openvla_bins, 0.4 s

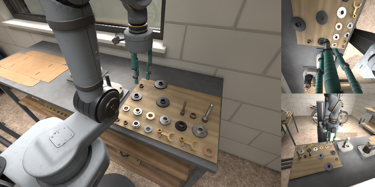R 0 -73 605, 4 71 70, 46 61 -64, 48. Base. Camera 557, -4 -71 -70

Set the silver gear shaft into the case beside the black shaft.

199 148 106 128 128 128 96 128 128 128
